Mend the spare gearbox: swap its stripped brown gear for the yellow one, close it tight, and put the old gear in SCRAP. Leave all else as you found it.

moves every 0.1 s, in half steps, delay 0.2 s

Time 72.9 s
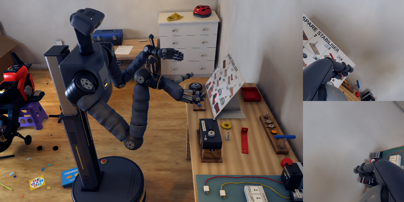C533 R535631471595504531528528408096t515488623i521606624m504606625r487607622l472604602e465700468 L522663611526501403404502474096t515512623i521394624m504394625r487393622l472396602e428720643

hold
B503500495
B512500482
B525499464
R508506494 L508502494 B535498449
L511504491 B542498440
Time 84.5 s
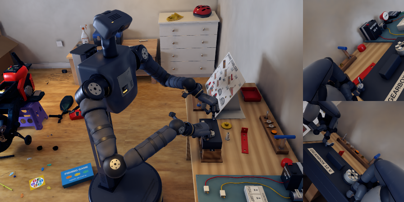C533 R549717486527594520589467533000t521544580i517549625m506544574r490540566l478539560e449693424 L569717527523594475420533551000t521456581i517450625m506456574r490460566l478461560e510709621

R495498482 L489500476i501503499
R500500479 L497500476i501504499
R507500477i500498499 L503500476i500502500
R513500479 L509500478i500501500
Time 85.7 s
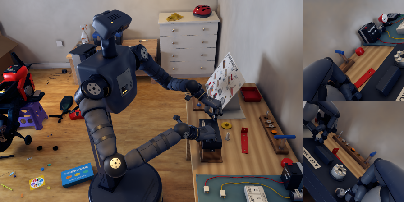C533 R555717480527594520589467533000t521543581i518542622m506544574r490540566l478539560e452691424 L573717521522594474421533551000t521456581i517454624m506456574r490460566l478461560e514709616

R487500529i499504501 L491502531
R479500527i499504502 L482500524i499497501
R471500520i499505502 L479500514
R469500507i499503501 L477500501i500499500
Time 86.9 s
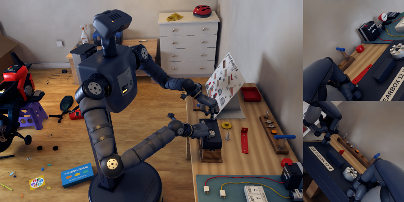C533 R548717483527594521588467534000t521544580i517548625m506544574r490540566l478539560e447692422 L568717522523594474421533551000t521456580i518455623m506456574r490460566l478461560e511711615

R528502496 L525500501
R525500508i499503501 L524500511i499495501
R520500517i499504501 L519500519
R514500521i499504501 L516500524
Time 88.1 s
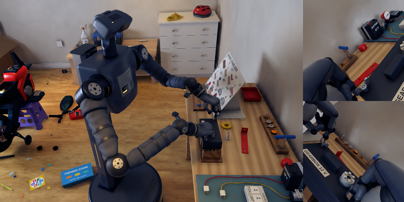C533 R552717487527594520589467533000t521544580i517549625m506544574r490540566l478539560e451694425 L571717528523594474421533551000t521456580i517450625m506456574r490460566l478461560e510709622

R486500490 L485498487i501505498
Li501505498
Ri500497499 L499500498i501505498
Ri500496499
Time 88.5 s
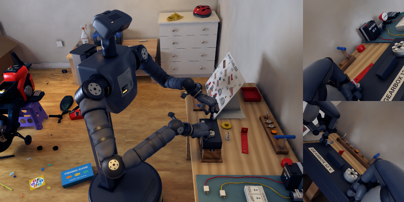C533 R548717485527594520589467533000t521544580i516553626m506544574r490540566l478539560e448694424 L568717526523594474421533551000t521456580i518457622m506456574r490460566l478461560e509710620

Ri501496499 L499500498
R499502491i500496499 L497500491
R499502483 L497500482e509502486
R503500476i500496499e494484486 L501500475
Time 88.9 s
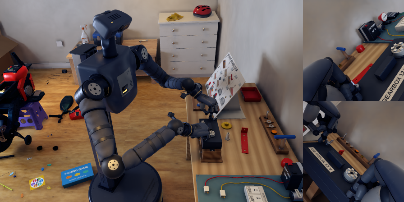C533 R548717485527594520589467533000t521544580i517550625m506544574r490540566l478539560e448694423 L568717525523594474421533551000t521456580i519462620m506456574r490460566l478461560e509710619

R509500471 L508500473i500499500
R518500474 L515500477
R525500480 L520502483i499497501
R525500493i499500500 L523502494i499495502
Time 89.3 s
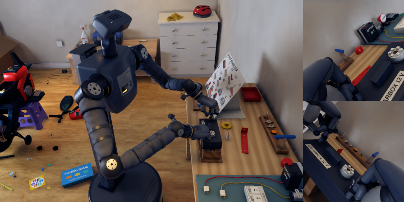C533 R549717481527594520589467533000t521544580i518545624m506544574r490540566l478539560e447691421 L568717521523594474421533551000t521456581i519463619m506456574r490460566l478461560e512711615

R525500501i500501500 L524502505i498494503
R522500509 L522502517
R518500518i500501500 L520502525
R509500524i500502501 L515502534
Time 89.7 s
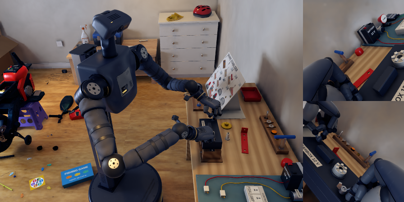C533 R554717479527594520589467532000t521544580i518543623m506544574r490540566l478539560e451691423 L572717519522594474421533551000t521456580i519462620m506456574r490460566l478461560e513710614

R503500532i499503501 L511502545
R493500536 L497504543i500502499
R482500532i499504501 L484502531
R470502522i499504501 L477498514
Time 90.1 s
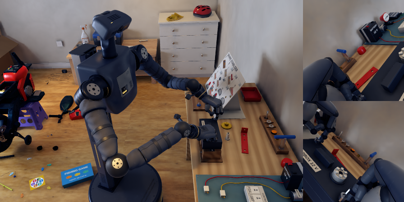C533 R556717483528594520589467532000t521544580i518545624m506544574r490540566l478539560e453692425 L574717525523594474421533551000t521456580i517453624m506456574r490460566l478461560e512708620

R469502507i499504501 L473498498i500504498
R472502496i499504501 L475498486i500505498
R476502489i499504501 L479498479i501505498
R483502480 L487498473i501505498
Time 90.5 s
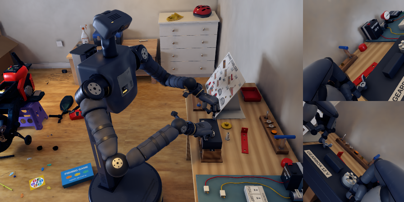C533 R551717487528594520589467533000t521544580i517548625m506544574r490540566l478539560e450693424 L570717527523594474421533551000t521456580i518455623m506456574r490460566l478461560e510709621

R491500476 L494500471i501506497
R502500473 L502502471i501505498
R513500472 L512502474
R522500477i499502500 L520502483
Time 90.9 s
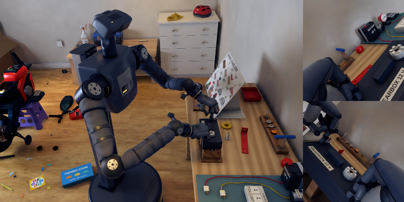C533 R548717483527594520589467533000t521544580i517550625m506544574r490540566l478539560e447692422 L567717522523594474421533551000t521456580i519462620m506456574r490460566l478461560e511711616

R527500481 L523502492i500501500
R527498494i499504501 L524500503
R527498502 L523500513
R522498511 L520500523i500501499
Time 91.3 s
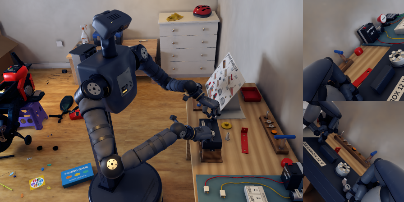C533 R552717479527594520589467533000t521544580i518546624m506544574r490540566l478539560e449691422 L571717519522594474421533551000t521457581i519463620m506456574r490460566l478461560e513711613

R516500517 L516502530i500500499
R508502528i499506501 L512502541i499500500
R502500534 L508502550i499498501
R493500536i499506502 L503502551i499502499
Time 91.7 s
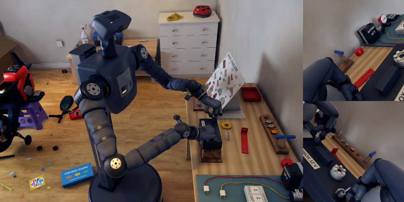C533 R555717480528594521589467532000t521544580i518546624m506544574r490540566l478539560e452691424 L572717520522594473421533552000t521456580i519459622m506456574r490460566l478461560e513710616

R483500535i499507502 L484502533
R471502525i499506501 L474500509i501508497
R470502503i500502500 L474498490i500502499
R474502490i500500499 L479500479i499496502
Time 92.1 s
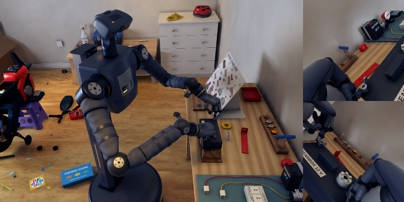C533 R554717487527594520589467533000t521544580i517552626m506544574r490540566l478539560e452693425 L571717528523594474420533551000t521456580i518457622m506456574r490460566l478461560e510709622

R479500485i500499500 L487500473i499495502
R487500481 L496498474
R494500477 L502500473i500498501
R505500476i500499500 L509500478i500499500
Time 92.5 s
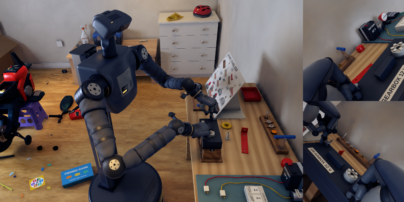C533 R548717485527594520589467533000t521544580i517548625m506544574r490540566l478539560e447693423 L567717523523594474421533551000t521456580i517454624m506456574r490460566l478461560e510711617

R515500479 L515500484i500499500
R520500483 L521500494
R522500488 L523500501i500501500
R524500497 L520500510
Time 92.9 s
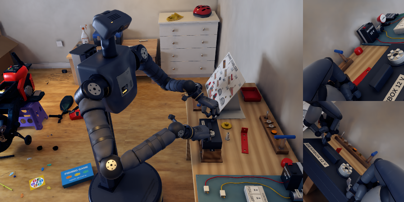C533 R550717480527594520589467532000t521544580i517547624m506544574r490540566l478539560e448691422 L570717519523594475421533551000t521456580i517453624m506456574r490460566l478461560e512711613

R521500506 L516498517i500501500e507488519
R517498514 L514500523i500499500
R513500519 L513502527
R507500525 L506504523
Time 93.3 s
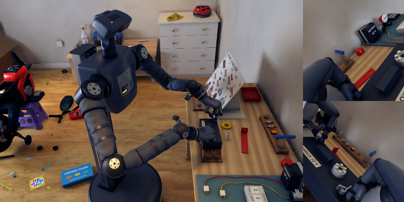C533 R554717479527594520589467532000t521544580i517547624m506544574r490540566l478539560e451691423 L573716520522594474421533552000t522456580i518453624m506456574r490460566l478461560e514709616

R497500524 L498498514i499498501
R488500519 L494478505501500502500i499498501
R483502520 L498460501505500504500
R481502521 L502460501512500510500
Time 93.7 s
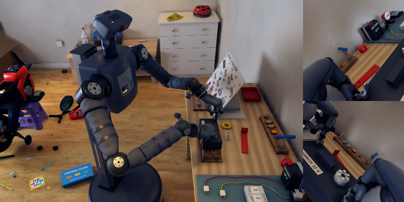C533 R556717483528594520589467532000t520545580i517547624m506544574r490540566l478539560e453692425 L574716525522594474421533551000t521456580i517454624m506456574r490460566l478461560e514708618

R485498514e495498496 L502468499518500516500
R493480504498500501500 L500474494521500519500
R499464498496500505500 L495480488523500520500
R502462499492500512500 L490490484523500520500
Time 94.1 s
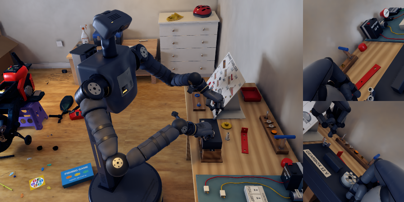C533 R553716487527594520589467533000t521544580i517547624m506544574r490540566l478539560e453692425 L574709525514598484418520554000t521456580i517452624m506456574r490460566l478461560e523703612

R503470503486500519500 L486496483519500519500
R503476503482500524500 L490500491512500510500
R504480499482500524500 L495500496505500504500
R502486492482500524500 L498500499
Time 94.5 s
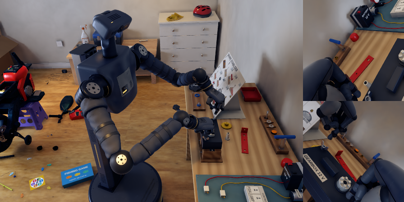C533 R552709486517598512592480535000t521544580i517547624m506544574r490540566l478539560e461685425 L571707522500600499417501555000t521456580i517452624m506456574r490460566l478461560e530699602

R500494485485500523500
R500496487490500514500
hold
R500500500
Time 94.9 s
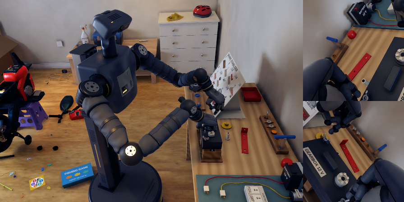C533 R552707484500600501593499536000t521544580i517547624m506544574r490540566l478539560e469679427 L571707522500600500417500555000t521456580i517452624m506456574r490460566l478461560e530699602

hold
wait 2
Lt500500502i500497501m500500501
Lt499501515i499482504m500499511
Lt497517537i501463504m499491532
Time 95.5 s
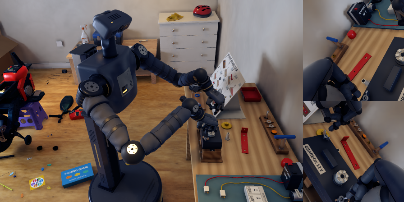C533 R552707484500600500593500536000t521544580i517547624m506544574r490540566l478539560e469679427 L571707522500600500417500555000t521456581i517452625m506456574r490460566l478461560e530699602

Lt495545541i504456501m499462546l501500500
Lt496550527i505465498m501441538
Lt498538507i506476495m501455519
Lt499519498m501474502
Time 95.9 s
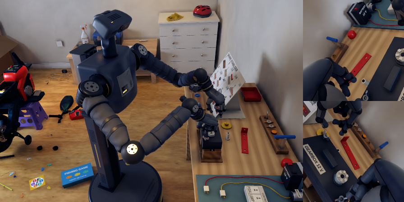C533 R552707484500600500593500536000t521544580i517547624m506544574r490540566l478539560e469679427 L571707522500600500417500555063t516493625i520407628m505423623r490460566l478461560e530699602

Lm501489499
hold
Lm500496500
Rt500500502i500504501 Lt500501500
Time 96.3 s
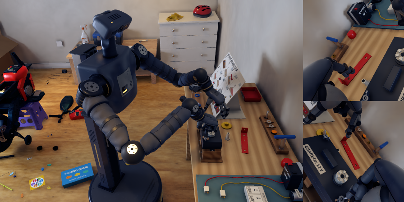C533 R552707484500600500593500536000t521544580i517547624m506544574r490540566l478539560e469679427 L571707522500600500417500555096t515511623i523399626m506395625r490460566l479461560e530699602

Rt499499515i498518504m499501511
Rt497483537i499537505m498513534
Rt495455541i502548501m499541547l501500500
Rt495446526i506542497m499554538
Rt497460508m500547517
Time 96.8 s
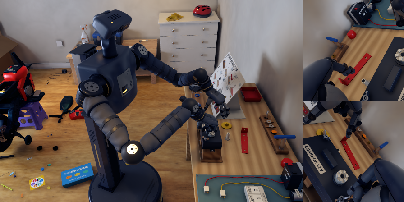C533 R552707484500600500593500536006t519538607i516570629m505548598r490540566l478539560e469679427 L571707522500600500417500555096t515512623i523399626m506394625r490460566l479461560e530699602

Rt499481498i505514496m502528502
Rm502512499
hold
hold
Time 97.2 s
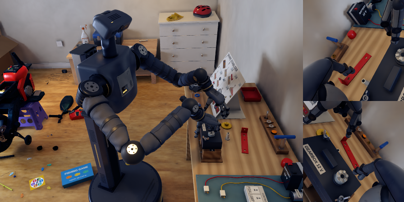C533 R552707484500600500593500536096t515489623i523603625m505604626r490540566l478539560e469679427 L571707522500600500417500555096t515512623i523399626m506394625r490460566l479461560e530699602

hold
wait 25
R500502500500492500500t500511502i500497500m500495500 L500500500500494500500t500493502i500502500m500505500
R500502500500486500500t500518502i500490500m500488500 L500502500498488499500t500486502i500509500m500512500
R501502498500484500500m500488500 L498502499498486499500t500487501m500512500
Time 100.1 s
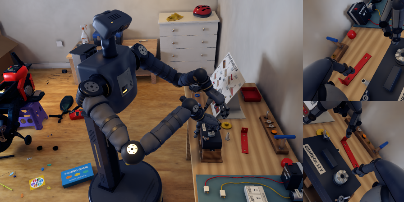C533 R552707484500600500593500537096t515488623i523602626m506606625r490540566l478539560e469679427 L571707522500600500416500555096t515512623i523399626m506394625r490460566l479461560e530699602

R500502500502482501500t500512500m500488500 L498502499500486500500t500490500m500512500
R500502500502482501500t500511500i501493499m500488500 L500502500500484500500i501506499m500512500
R498504499500482500500t500513500i500490500m500488500 L500502500500484500500i500509499m500512500
R498504499501482498500t500512500i500489500m500488500 L500502500500486500500t500498498i500509500m500512500
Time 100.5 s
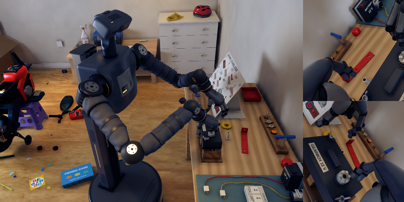C533 R552707484500600500588500548069t515507625i523591626m506591625r490540566l478539560e469678427 L571708522500600500411500546073t515497627i523409626m506409625r490460566l479461560e529700600

R500502500501484498500t500510500i500489500m500488500 L500502500500486500500t500492499i500511500m500512500
R500502500500484500500t500509500i500489500m500488500 L500502500500486500500t500490500i500512500m500512500
R500502500500482500500t500507500i500488500m500489500 L499502502500486500500t500489500i500512500m500511500
R500502500500482500500t500503500i500494500m500495500 L499504502500484500500t500489500i500506500m500505500
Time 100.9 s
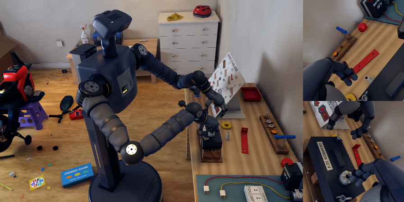C533 R552708484500600500581500559041t515521625i524578626m506576625r490540566l478539560e469678427 L571708522500600499406500535053t515491624i524421626m506425625r490460566l479461560e529701598

R500502500500482500500m500499500 L498504499502484501500t500489500i500506500m500503500
R500502500500482500500t500507498i500496499m500497499r500500499l500500499 L498502499502486501500t500493500i500502500
R500502500500484500500t500501500i500498500m500499500l501500500 L500502500500486500500t501491498i499508498m500507498r500499499l500500499
R500504500500484500500t500506499i500496499m500497499l501500499 L500502500500486500500t500498500i500501500m500501500r500499500l501500500
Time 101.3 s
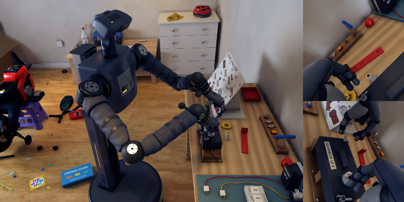C533 R552709483500600500572500570028t515526625i524569626m506569625r490540566l478539560e470678427 L571709522500600500403500524031t515478625i524431626m506432625r490460566l479461560e529702595

R498504501500484500500t500498500i500499500m500500501l500500501 L500504500500486500500t500492498i500505499m500504499l500500499
R498512499500490500500t500498500i501500500 L500512500t501482495i499508498m500507497r500500497l500500498
R500522500i500501500r500500501 L498522499t499500500i500498500m500498500r500500501l500500501
R500524500i500501500 L500524500t499506502l500500501
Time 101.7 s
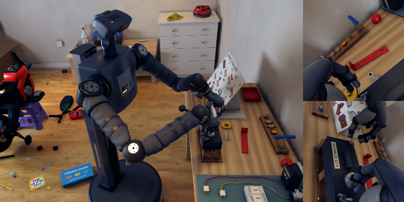C533 R552710484500600500563500578022t515529624i524566625m506566625r490540566l479539559e470679428 L571710522500600500401500514020t516471623i523436625m506436625r490459566l479461559e528703593

R500520500 L500520500
R500518500 L499518502
R500514500 L500514500
R500508500 L500508500
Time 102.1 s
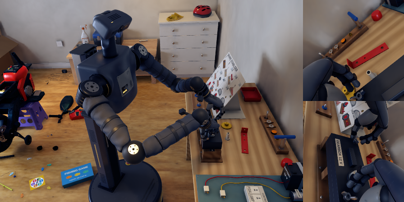C533 R552714483500600500563500578025t515527624i524567625m506567626r490540566l478539560e469681429 L571714522500600500401500514024t515473624i523433625m506434625r490460566l478461560e526705594

hold
Rm500500499
Rm500501499
hold
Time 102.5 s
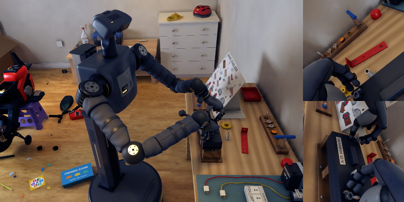C533 R552716484501600500563499578024t515527624i524567625m506566626r490540566l478539560e469681429 L571716522500600500401500514025t515473624i523433625m506434625r490459566l478461560e526705595

R498502499t500503500i500497500m500497500 Lt500495500i500503500m500503500
Rt500504500i500496500m500497501 Lt500494500i500504500m500504500
Rt500504500i500496500m500497501
Rt500504500i500496500m500496500 Lt500495500i500504500m500504500
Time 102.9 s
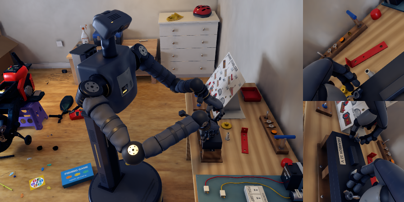C533 R552716483501600500563499578022t515528624i524565625m506565625r490540566l478539560e469681429 L571716522500600500401500514022t515471624i523435625m506435625r490459566l478461560e526705595

Rt500503500i500496500m500495500 Lt500496500i500504500m500504500
Rt500503500i500496500m500495500 Lt500496500i500504500m500504500
Rt500504500i500495500m500495500 Lt500501500i500504500m500504500
Ri500495500m500495500 Li500504500m500504500
